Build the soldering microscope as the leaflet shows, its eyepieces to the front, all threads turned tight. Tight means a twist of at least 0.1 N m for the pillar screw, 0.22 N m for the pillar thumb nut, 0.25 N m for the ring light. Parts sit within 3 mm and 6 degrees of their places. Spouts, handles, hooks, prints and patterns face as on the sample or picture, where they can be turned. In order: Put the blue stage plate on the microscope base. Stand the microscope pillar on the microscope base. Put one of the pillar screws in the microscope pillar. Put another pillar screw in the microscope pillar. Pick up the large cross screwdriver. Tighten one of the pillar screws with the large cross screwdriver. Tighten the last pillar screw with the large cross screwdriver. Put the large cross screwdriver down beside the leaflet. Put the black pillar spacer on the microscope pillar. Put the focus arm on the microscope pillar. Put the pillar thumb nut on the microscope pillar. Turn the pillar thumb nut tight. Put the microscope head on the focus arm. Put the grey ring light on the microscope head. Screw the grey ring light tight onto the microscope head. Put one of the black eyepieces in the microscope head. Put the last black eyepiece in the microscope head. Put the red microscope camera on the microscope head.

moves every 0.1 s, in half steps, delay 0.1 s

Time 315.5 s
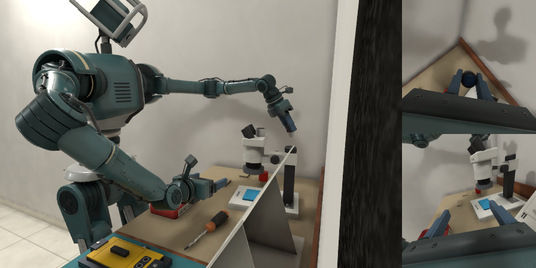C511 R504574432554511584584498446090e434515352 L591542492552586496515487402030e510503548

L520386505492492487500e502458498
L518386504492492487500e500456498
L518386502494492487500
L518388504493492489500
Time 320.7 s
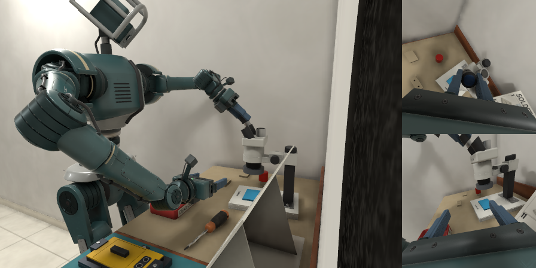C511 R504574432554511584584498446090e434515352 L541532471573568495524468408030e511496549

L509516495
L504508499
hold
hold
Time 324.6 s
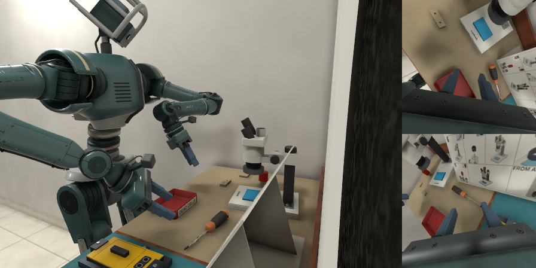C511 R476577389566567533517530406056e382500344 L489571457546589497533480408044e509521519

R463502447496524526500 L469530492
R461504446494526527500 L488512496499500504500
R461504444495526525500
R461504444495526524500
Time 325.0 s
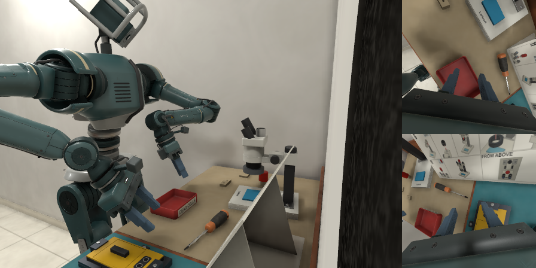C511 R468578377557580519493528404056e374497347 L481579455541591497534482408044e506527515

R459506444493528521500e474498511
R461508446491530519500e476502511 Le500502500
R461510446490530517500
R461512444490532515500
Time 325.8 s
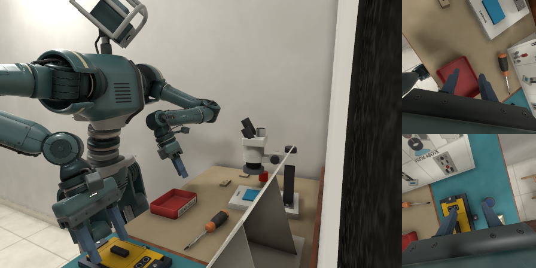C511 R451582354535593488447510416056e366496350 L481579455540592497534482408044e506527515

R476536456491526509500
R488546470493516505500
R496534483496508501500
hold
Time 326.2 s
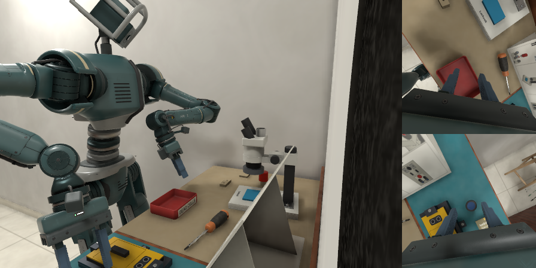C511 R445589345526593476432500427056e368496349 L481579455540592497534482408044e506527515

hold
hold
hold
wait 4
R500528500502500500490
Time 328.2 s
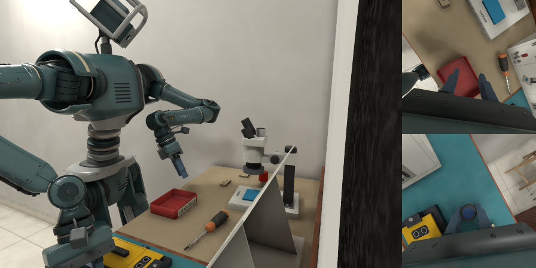C511 R446602344525594475431499427031e378500345 L481579455540592497534482408044e506528515

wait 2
R500488500 L505500523501500506500
R502474502 L512500548500500514500e513486566
R507460507500496500500 L515500567501500520500
R516450512500492500500 L517500571501500522500
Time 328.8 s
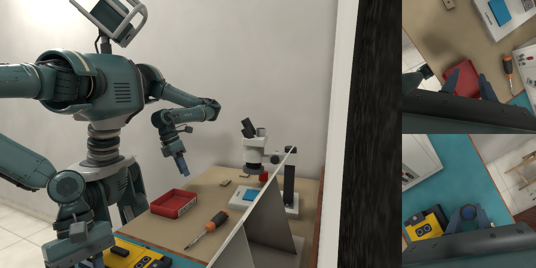C511 R446599344525594475431499427031e377499346 L483579461534594497535485408044e507526522

R535440523498484498500 L516502563501500520500
R552434533496476497500 L512500548500500514500
R561430545494470497500 L506500527501500508500
R561432553494468497500
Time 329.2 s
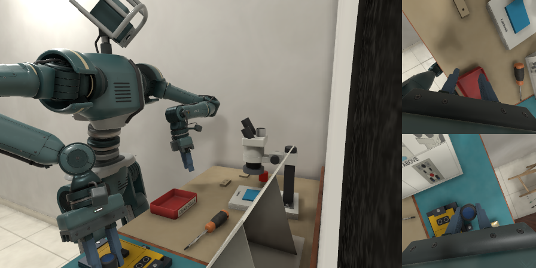C511 R454586350530593477442499418031e374498346 L486579474522598498537490408044e507524541

R560436561494470497500
R559442571495470495500
R558448577493470495500
R558450579491470495500e569502485
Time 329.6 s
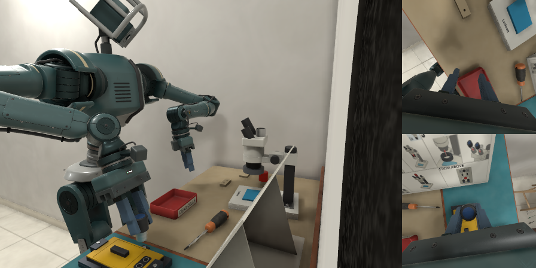C511 R467572363537591481462496408031e381499344 L486579474521598498537491407044e507523543

R558450579491470495500e579496486
R556452578493472495500e582490491
R556452580493470495500
R556452580493470495500
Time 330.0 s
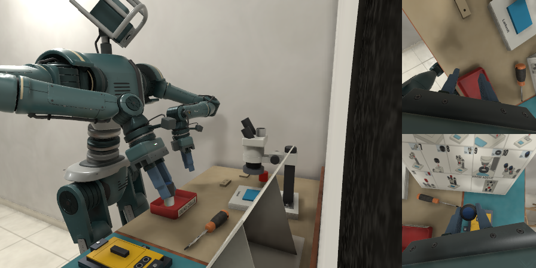C511 R480562380544588484483491402031e397498342 L486579474521598498537491408044e507523543

R558450580493470495500
R558450580493470495500
R556452580493472495500
R555454582491472495500e595474529
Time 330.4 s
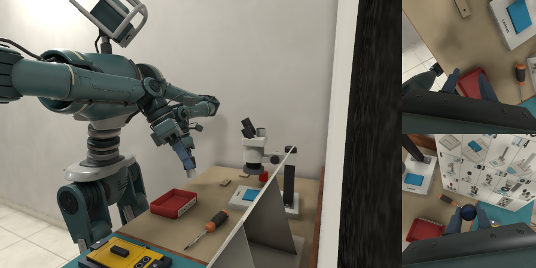C511 R492551397550586489505485401031e417495344 L486579474521598498537491407044e507523542

R555456584491472493500e592472537
R555458586489472492500e589472542
R553458588489470492500e586474552
R553460588489472492500e581474557
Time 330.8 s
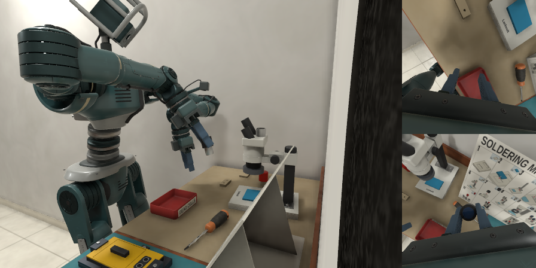C511 R504542415556583493524476406031e437490351 L486579474521598498537491407044e507523543

R550462590489472492500e575474561
R550464590487472490500e570476566
R550464592487472490500e564476567
R548466589489474490500e555478568
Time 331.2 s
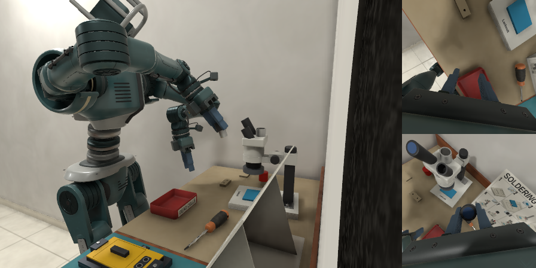C511 R516534434562579498541466415031e454484364 L486579474521598498537491408044e507523542

R550466592489474490500e551478571
R549468587487474490500
R543482568489478492500
R536498547493484495500
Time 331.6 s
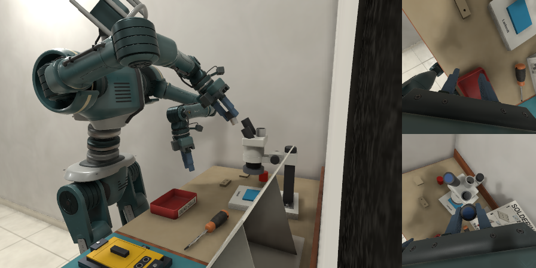C511 R526527453566575503553455428031e465480379 L486579474521598498537491408044e507523542

R521504521
R507502505
hold
hold
R506510499502500498500
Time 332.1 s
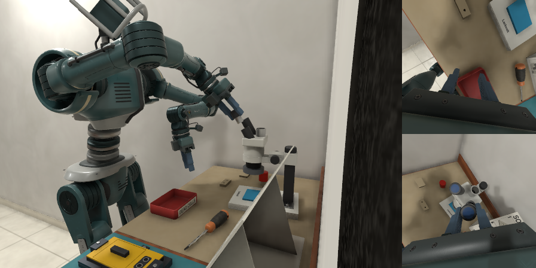C511 R530527457567574504556453432031e468480385 L486579474521598498537491407044e507523543

R512518498502498498500
R515520496
R513518496502500500500
R510516497502500500500
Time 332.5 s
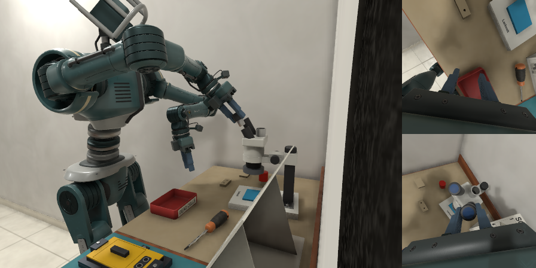C511 R532530457568573506556453432031e468482385 L486579474521598498537491408044e507523543

R508516497
R511518495
R511522495
R511520495
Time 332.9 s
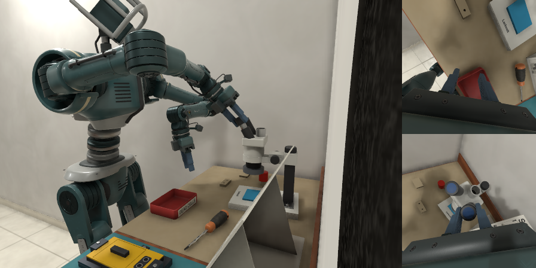C511 R534534456568573506556454431031e469485384 L486579474521598498537491408044e507523543

R508514497
R504506499
hold
hold
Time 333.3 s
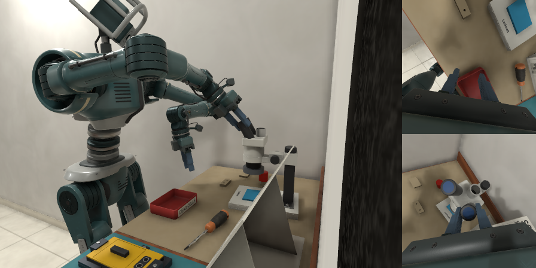C511 R536537456568573506556454431031e469486384 L486579474521598498537491408044e507523543

R500504500500500500514
hold
R502502500
hold
hold
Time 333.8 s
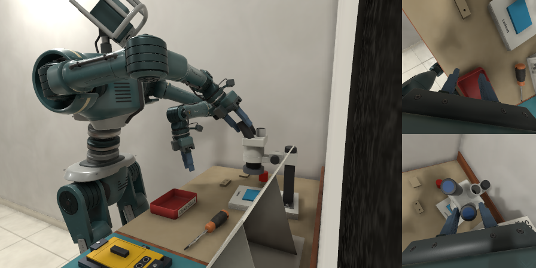C511 R536538455568573506556454431045e469487384 L486579474521598498537491408044e507523543

hold
R490490499 L500500500508544499520e509478495
R480478497 L500500500518588498500
R472470496 L500500500522604499500
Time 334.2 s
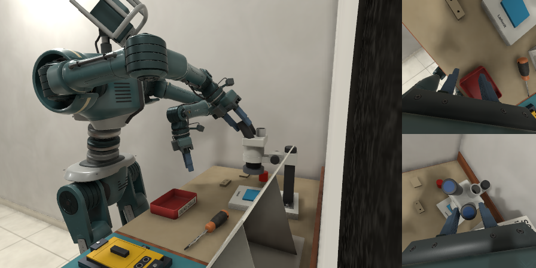C511 R535536456568573506556454431045e469486384 L486579474521598498516495401050e508522542

R471470492 L500500500522604499500e514458488
R469476476 L500500502522606499500
R470484452 L500500500522604499500
R472498428e454494435 L500500500520604499500e510460487
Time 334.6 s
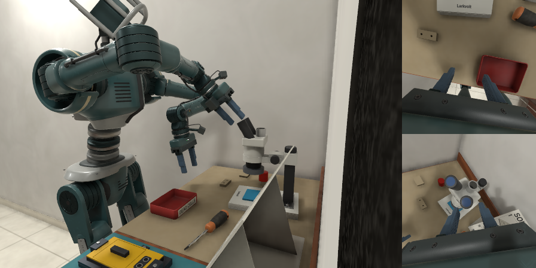C511 R528530452568573506556454431045e466483380 L486579474521598498443511419064e511513539

R476510410e442500425 L500500500520606499500
R477514404 L500500500522606499500
R477514404 L500506498522600499500
R481512419 L500532484514564500500
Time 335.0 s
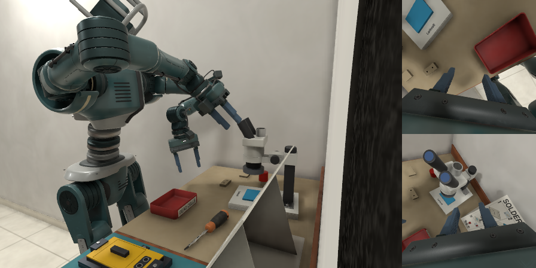C511 R523532433568573507556454431045e454483365 L486579474521598498403521485064e512504536

R485510435 L504558474506528499500
R493508465 L526562487506518499500
R498504488 L554550507508526497500e500500502
R500500500 L573522530511530495500
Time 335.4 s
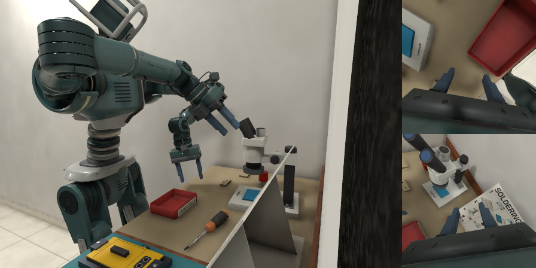C511 R520534421568573507556454431045e443486355 L490590471522598500403521512064e512507530

L579496545513532494500
L580482551513534494500
L582480553513534496500
L582480551513534496500
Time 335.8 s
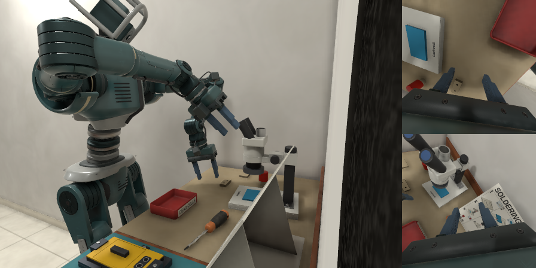C511 R520534421568573506556454431045e443486355 L506590480526596503410523537064e513500539

L580482547513534496500e488478557
L579484541513532496500e488490545
Re500490502 L580486537515532496500e491496537
L579486529515534494500e492498527
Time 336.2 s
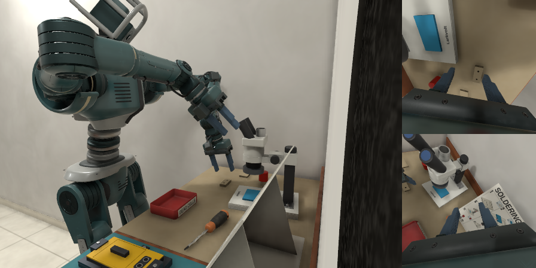C511 R520534422567574506556454431045e443486355 L524586490530595506422521560064e510495550

Re500498500 L577486525515534496500e496494516
L574490520517534496500
L575490514517534496500
L575486510517534496500e500500498
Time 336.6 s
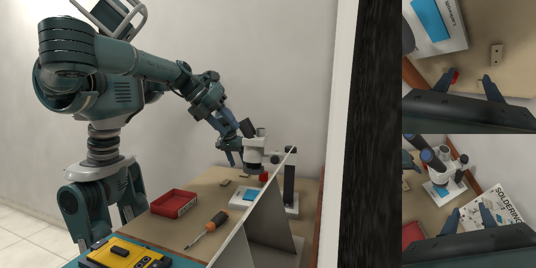C511 R520534422567574506556454431045e443485355 L540583495534594509440514579064e509493553

L573490510517532496500e503512494
L573492510517532496500
L573498510515532496500
L559520508512524498500
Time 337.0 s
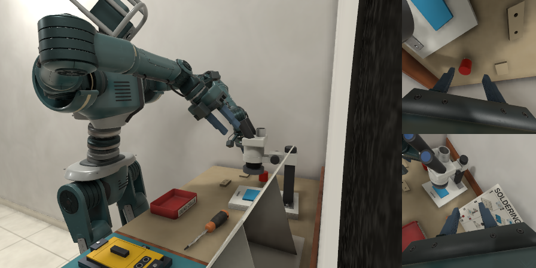C511 R520534422568573506556454431045e443485355 L556581497539591511461505592064e510494552

L544534506508516499500
L522526505504508499500
L506510501
L500500500
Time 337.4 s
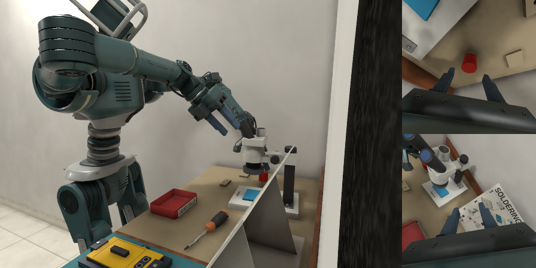C511 R520534422567574506556454431045e443485355 L564586498541591512470500596064e511497548

hold
L502502500
L504520499
L504538499500500500490
L506544501
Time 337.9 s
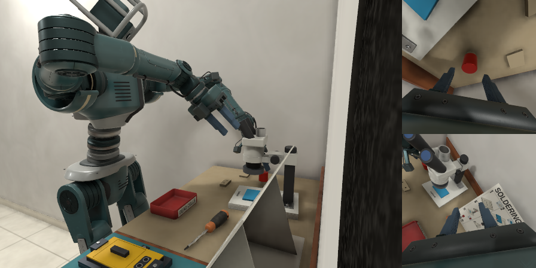C511 R520534422568573506556454431045e443485355 L564588498541590512470500595064e511498547

L508538501
L508536501
L506532503
L504520503
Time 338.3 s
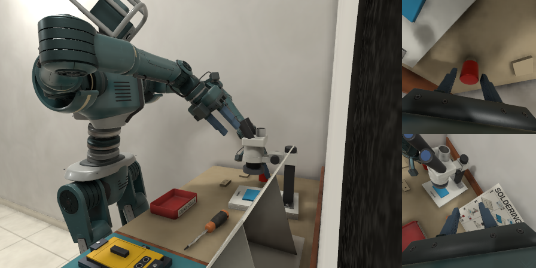C511 R520534422568573506556454431045e443485355 L566596498541590512470500595054e511504544

hold
hold
L500498500498500500460
L500498500500500500460
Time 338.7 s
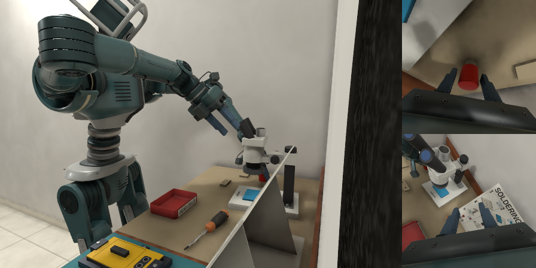C511 R520534422568573506556454431045e443485355 L566599499541590512470500595054e511505544

L500500500500500500460
L500500498500500500460
hold
hold
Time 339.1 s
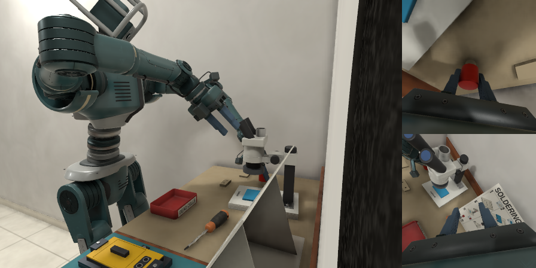C511 R520534422568573506556454431045e443485355 L566599498541591512470501595038e511505544

L500488500e502486500
L500474500
L505458497500504500500
L509444493500510500500
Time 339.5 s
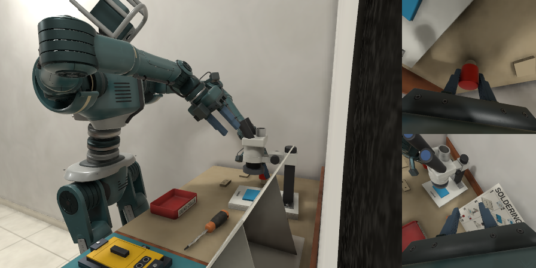C511 R520534422567574506556454431045e443485355 L566595498541590512471501596038e511503544

L516424486500522500500
L523410481500530502500
L527400477500536500500
L529394478500538500500e491450519
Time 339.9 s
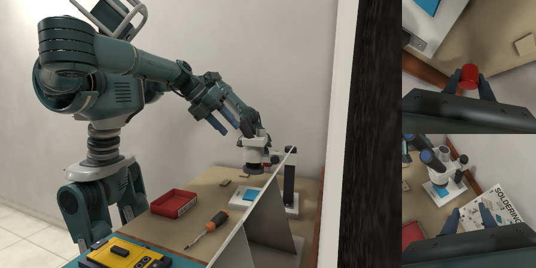C511 R520534422568573506556454431045e443485355 L570578495542591505488501599038e511495548

L527394477500538500500e492452513
L530394476500538500500e493458507
L528396475500538500500e493466505
L528396475500538500500e494470501
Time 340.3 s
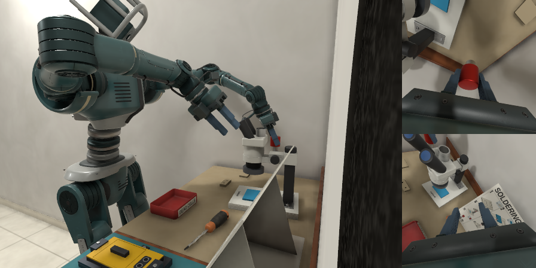C511 R520534422568573506556454431045e443485355 L576556490542591493516501599038e509485551

L527396477500538500500e497476495
L526398475500536500500e498476488
L518398468500536500500e501474476
L504404458500534500500e500472472
